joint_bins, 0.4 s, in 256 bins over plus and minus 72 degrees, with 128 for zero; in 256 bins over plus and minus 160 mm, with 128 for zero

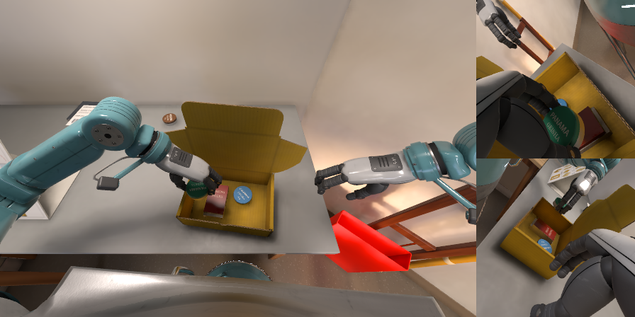R joints 24 72 -14 137 100 -66 -32, 337 -209 152, 2 10 -99, 17 98 10, 51, tips 15 14 124, 21 80 125, 4 80 125. L joints 52 49 -46 135 83 -78 -19, 337 117 123, 0 1 -100, 1 100 1, 49, tips 15 -13 124, 22 -77 125, 4 -77 125. Torso joints 249. Base. Head 4 55. Camera 164 5 512, 57 4 -82, 7 -100 0

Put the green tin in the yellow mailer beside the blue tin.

128 128 128 128 128 128 128 137 128 128 128 128 128 128 128 128 128 136 96 110 125 105 120 151 90 128 128 128 128 128 128 128 128 128 128 128 128 128 128 128
